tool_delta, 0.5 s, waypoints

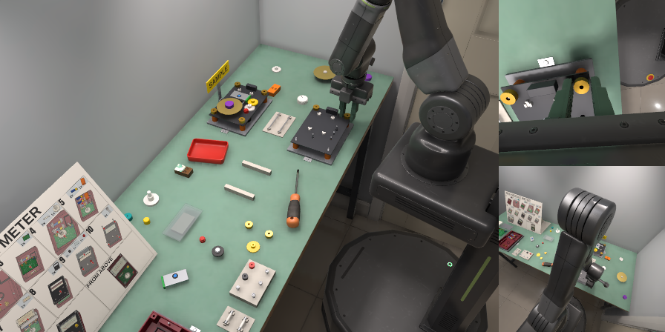R 251 892 1027, 0 100 0, 82 0 -57, 23. Base. Camera 947, -4 73 68, 100 5 0

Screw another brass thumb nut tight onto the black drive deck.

R500500500500500375500 B500500500
